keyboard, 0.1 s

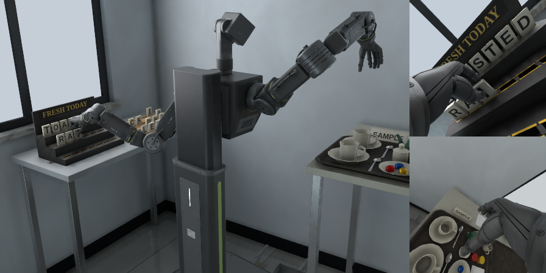R 601 293 1632, 0 100 0, 71 0 71, 81, tips 13 -10 103, 18 89 104, 3 90 105, -11 90 102, -24 88 86. L -628 625 1978, -36 90 25, 74 44 -51, 10, tips 12 -28 104, 20 -50 106, 5 -51 106, -9 -36 47, -18 -35 42. Base. Camera 713, -1 32 95, 100 3 0

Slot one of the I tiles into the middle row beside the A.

L> d1 r3 w2 z5 thumb 0 3 0 index 0 -3 0 middle 0 -2 0
